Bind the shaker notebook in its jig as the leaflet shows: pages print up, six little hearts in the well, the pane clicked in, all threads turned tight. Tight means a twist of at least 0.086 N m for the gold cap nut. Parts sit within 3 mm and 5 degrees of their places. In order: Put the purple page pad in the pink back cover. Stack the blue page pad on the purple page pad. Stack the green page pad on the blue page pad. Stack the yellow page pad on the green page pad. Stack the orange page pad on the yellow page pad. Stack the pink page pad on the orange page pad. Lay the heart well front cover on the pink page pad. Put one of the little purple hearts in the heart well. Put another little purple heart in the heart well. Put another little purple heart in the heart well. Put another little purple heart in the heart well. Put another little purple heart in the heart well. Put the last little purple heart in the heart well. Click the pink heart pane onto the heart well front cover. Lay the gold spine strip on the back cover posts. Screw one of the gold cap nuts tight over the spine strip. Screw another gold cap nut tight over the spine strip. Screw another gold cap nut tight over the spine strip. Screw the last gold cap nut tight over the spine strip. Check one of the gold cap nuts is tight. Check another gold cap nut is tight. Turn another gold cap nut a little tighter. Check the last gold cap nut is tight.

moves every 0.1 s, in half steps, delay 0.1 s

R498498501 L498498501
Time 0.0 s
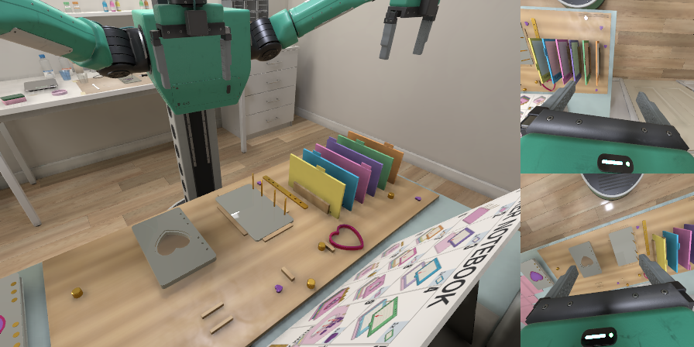C533 R468536390499600501587500549110e377494374 L582531430500600500588500548110e591490523

B499495505
B497482517
B494467531
B492458540
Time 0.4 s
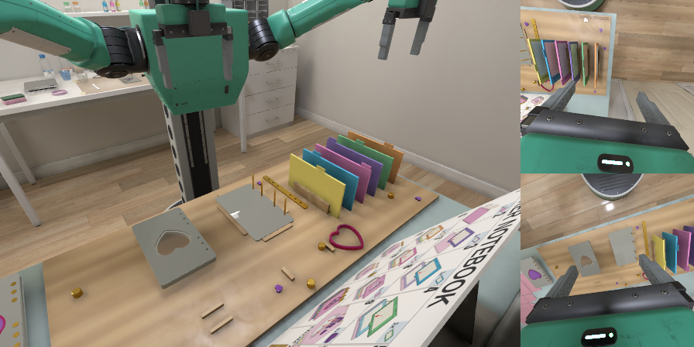C533 R469536390499600501585501552110e377494372 L582532434499600500586500551110e587490525

B492457540
B494466532
B497481519
hold
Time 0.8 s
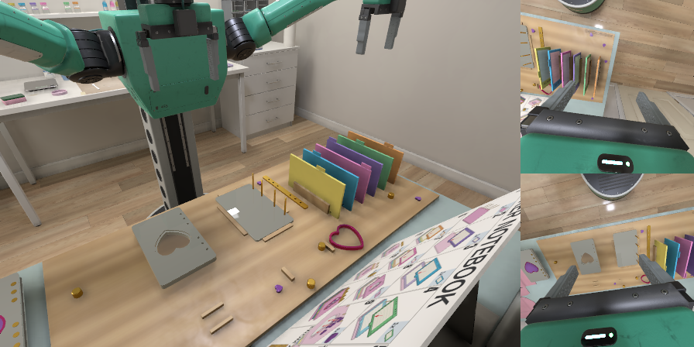C533 R463536387500600501580500560110e376494360 L571531443501600500580499559110e568490536

hold
hold
hold
R491498500
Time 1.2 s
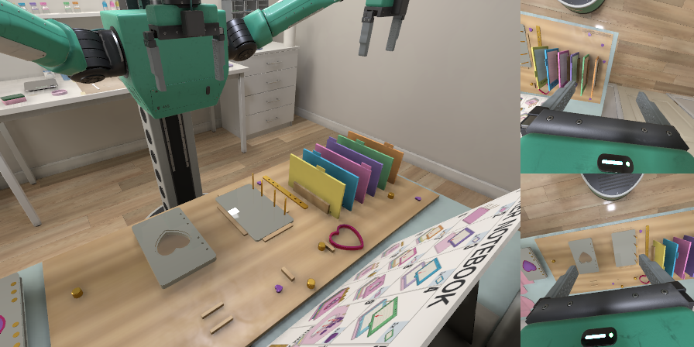C533 R466537388499600501579500561110e377494359 L573532444500600500580500561110e566490537

hold
hold
hold
hold
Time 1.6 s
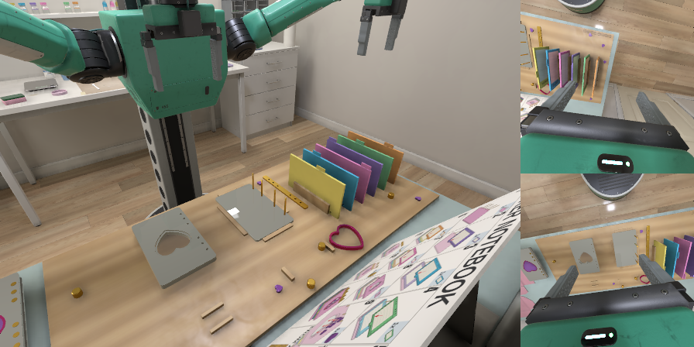C533 R465536387499600501579500561110e377494359 L572532444500600500580500560110e566490537

R498500501 L496500500499500498460
R504512498 L490508498494500496460
R515530495 L484520494487500491460
R532556492 L472542487476500480460
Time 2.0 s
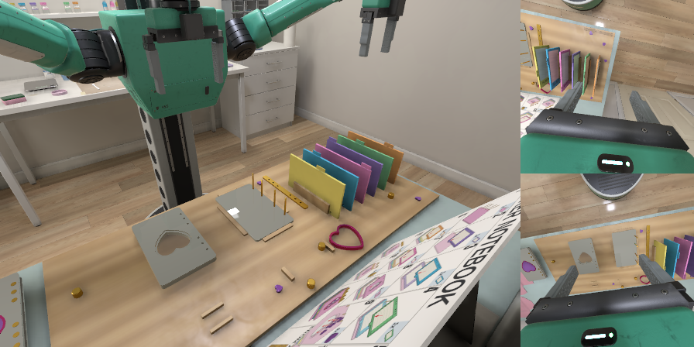C533 R465538387499600501579500561110e377495359 L571533444501600499580500560085e567491538

R546578490 L459560479465500472462
R551594487e550536490 L452570476459498468500e505530540
R553596486499502498500 L447572476456498467500
R555598486 L441572477460500470500
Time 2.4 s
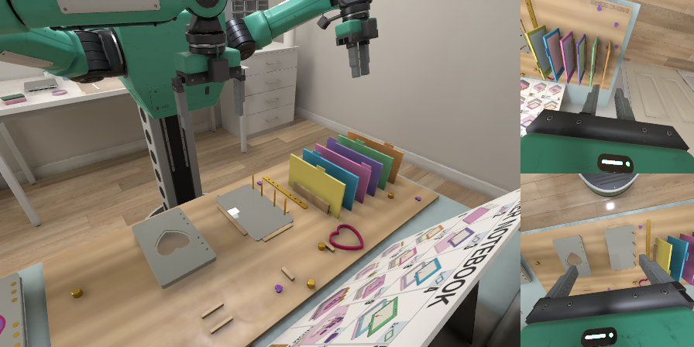C533 R477557385499600501579500561110e386501356 L562548439523593472579499561028e568497546

R555598486 L440574479466500474500
R554596484497500499500 L436576481470500479500
R549586486e552540502 L435574484477502484500e515516447
R536562492 L447570485482502489500e513514437
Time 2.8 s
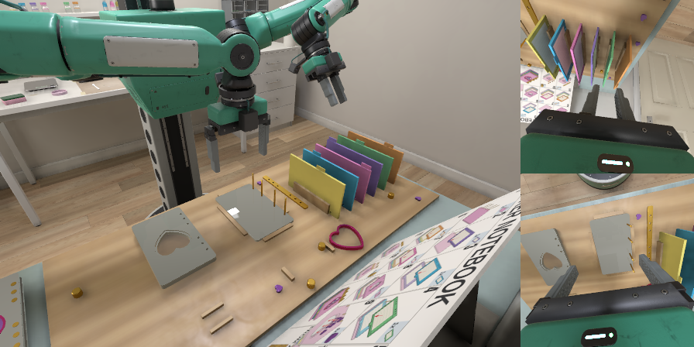C533 R489579382499600500580501560110e399512355 L549565435539578451579499561028e570502544

R522538494 L458564486487500491500e514522436
R508518498 L476548491491500495500e513536457
L489532494e513542481
L497514499499500498500e509530491
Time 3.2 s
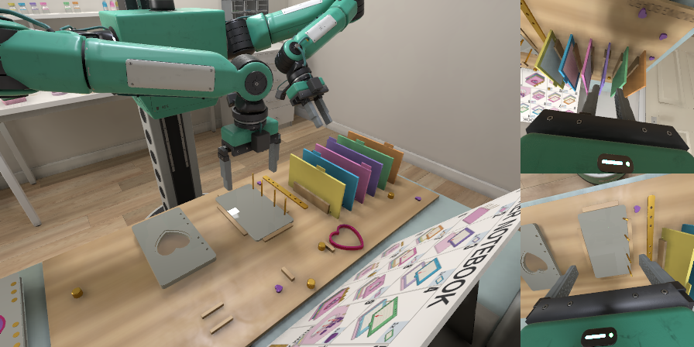C533 R493587380499600500580501560110e404517356 L542577432543571444579500561028e573507532

Le503510497
R497498499
hold
hold
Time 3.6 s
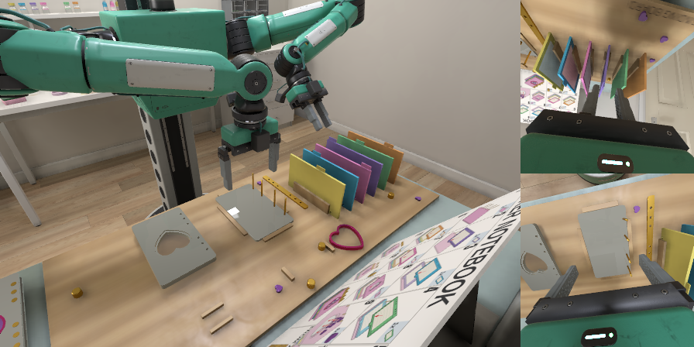C533 R493586381500600500580500560110e404517356 L542579432543571444579500561028e574511531

hold
R496496502 L496496502
hold
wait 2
R499492498500504500500 L499504494
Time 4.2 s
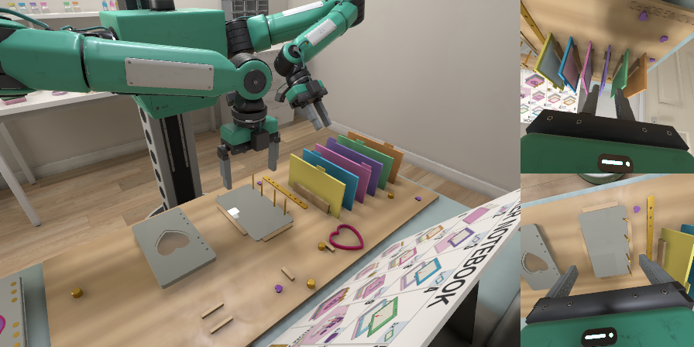C533 R493586381500600500580500560110e404517356 L542579432543571444579500561028e574511531

R504482494500510500500 L502512486498500501500
R512470488499518503500 L509522476
R517458483498526505500 L514532469
R519450480498532505500 L519538465
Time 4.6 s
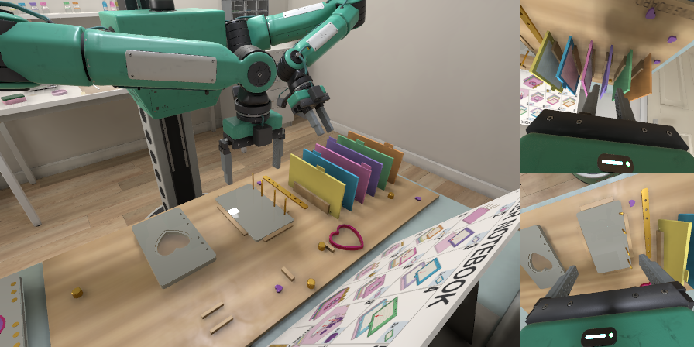C533 R495581378498600500586502551110e405515356 L544583428543570444579500561028e575512528

R519450478500534504500 L518538467e502514466
R520446477500534504500 L513528476
R521448479499532507500 L508514488
R519446480499532507500 L503504497
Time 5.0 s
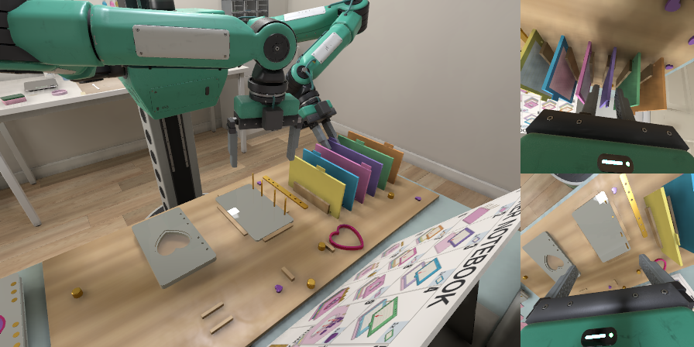C533 R500570373493600500596506528110e410510359 L548590421543571444579500561028e575515522

R519446480498534505500 L500500500500500500472
R520448477498534505500e532474522
R520448477498534505500
R519448480498532505500
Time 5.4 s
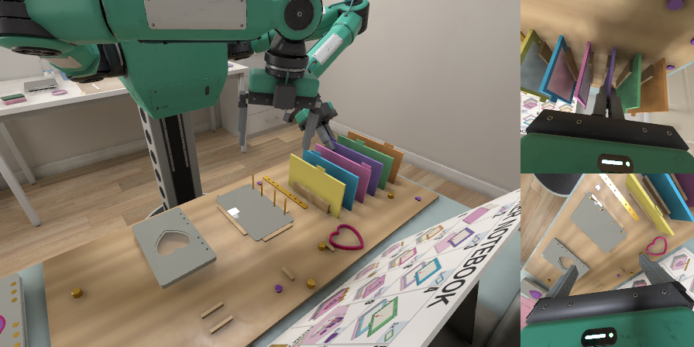C533 R505560369489599501599511505110e417504364 L548591421543571444579501561005e575516522

R519448480500532504500 L498496501
R519450480500532504500 L498482501
R517456483498528505500 L498462501
R510466489497520503500 L496428502e494466516
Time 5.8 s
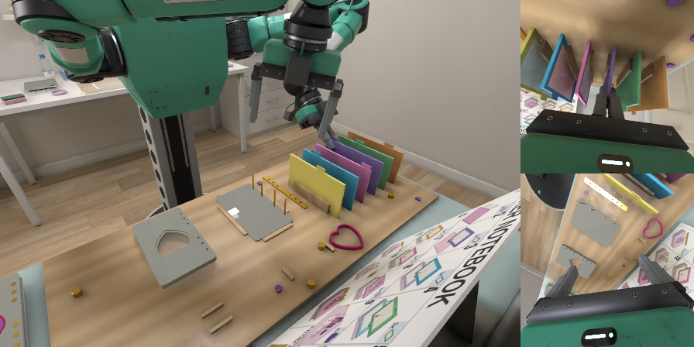C533 R511548364485599505596516478110e425500369 L548589421542571444580501561004e575515522

R506478493498512501500 L496402502499500498500e488450521
R500488496500506500500 L495398498499502494500e486448517
L490408493501506488500e485454505
L485436487505514473500e485458478
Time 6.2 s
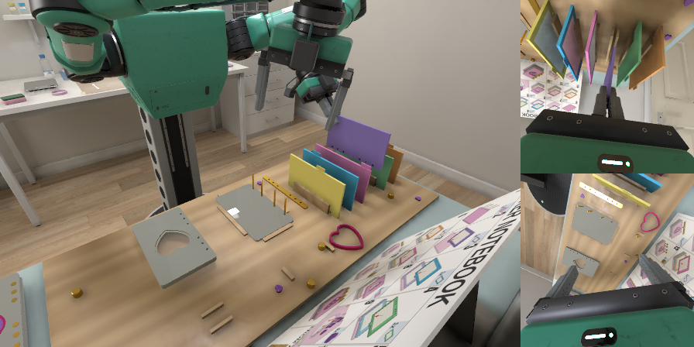C533 R513544362484599505594517470110e429498372 L548572421543570443580499560004e573506527

L480466481507522457500
L476484476509528447500
L473494475510530445500
L471498476510530445500
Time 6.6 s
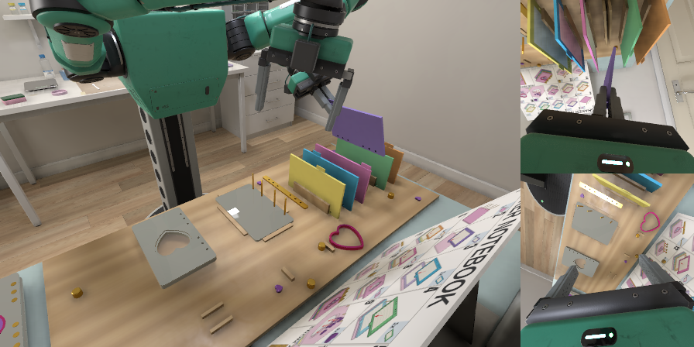C533 R513544362484598505594517470110e429498372 L545562417553559439584472546004e570498519

L471498476509530443500e490502436
R496498502 L471496476509530443500e493510442
L471498476509530443500e500528452
L469498475509530443500e506544460
